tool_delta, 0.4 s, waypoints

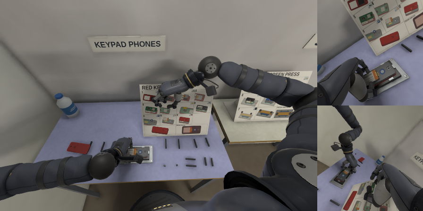R 21 384 325, -24 96 -11, -97 -25 -3, 10, tips 17 30 107, 18 65 107, 7 44 74, -10 40 66, -21 39 60. L -130 579 214, 13 99 1, 4 1 -100, 16, tips 17 -26 106, 17 -67 108, 6 -45 63, -10 -43 56, -22 -42 51. Base. Head -19 49. Camera 607, 0 75 66, 100 0 0

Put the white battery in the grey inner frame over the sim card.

R500500500t500500500i500500500m500500500r500500499l500500500 L500500501500500500506t500504500i500496500m500501501r500500500l501501501 B500500500 E500500
